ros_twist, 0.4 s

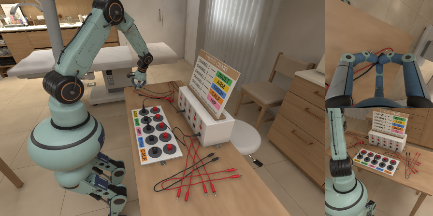R 297 367 56, -28 22 -93, 19 97 18, 7, tips 0 -11 132, 7 4 129, -12 9 132. Base. Camera 232 -704 612, 18 80 -57, 97 -24 -2

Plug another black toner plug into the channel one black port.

twist: {linear: {x: -0.052, y: -0.052, z: 0.063}, angular: {x: 0.00, y: 0.00, z: 0.28}}
gripper: {position: 0.000}
thumb: {thumb_x: 0.000, thumb_y: 0.000, thumb_z: 0.000}
index: {index_x: 0.000, index_y: 0.000, index_z: 0.000}
middle: {middle_x: 0.000, middle_y: 0.000, middle_z: 0.000}
cmd_vel: {linear: {x: 0.000, y: 0.000}, angular: {z: 0.000}}
